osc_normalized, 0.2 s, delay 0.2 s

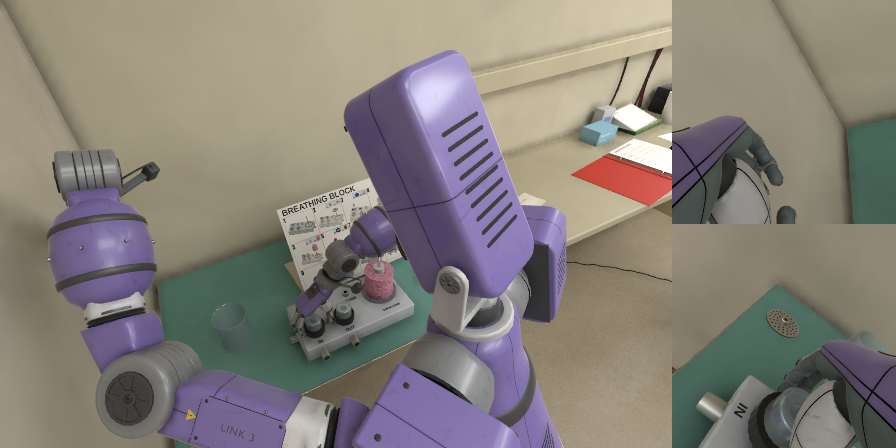R 410 -106 75, 0 -2 -100, 50 87 -2, 65, tips 15 6 125, 24 86 125, 6 87 125, -10 40 66. L 598 176 485, 0 0 -100, -100 1 0, 12, tips 17 -28 106, 17 -66 108, 6 -43 74, -10 -41 66. Base. Camera -41 357 910, 48 -63 -61, -82 -56 -7

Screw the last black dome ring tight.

[-0.001, 0.000, 0.000, -0.007, 0.011, 0.519, -0.36, 0.000, 0.000, 0.000, 0.000, 0.000, 0.000, 0.000, 0.000, 0.000, 0.000, 0.000, 0.000, 0.000, 0.000, 0.000, 0.000, 0.000, 0.000, 0.74, 0.000, 0.000, 0.000, 0.000, 0.000, 0.000, 0.000, 0.000, 0.000, 0.000, 0.000, 0.000, 0.000, 0.000, 0.000]
